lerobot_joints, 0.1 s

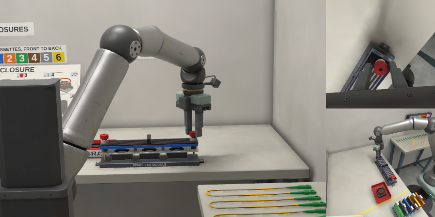R joints 56 28 22 82 -11 73 -160, 464 -361 97, -1 0 -100, -79 -61 0, 35. Torso joints 343. Camera -1164 -250 501, 98 -1 -20, -2 -100 -2
{"j1.pos": 55.5, "j2.pos": 27.9, "j3.pos": 22.1, "j4.pos": 81.6, "j5.pos": -10.8, "j6.pos": 72.8, "j7.pos": -159.9, "grip.pos": 32, "t1.pos": 343.0}

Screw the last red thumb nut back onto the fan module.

{"j1.pos": 58.8, "j2.pos": 28.6, "j3.pos": 27.1, "j4.pos": 81.8, "j5.pos": -13.5, "j6.pos": 72.9, "j7.pos": -172.4, "grip.pos": 32, "t1.pos": 344.2}
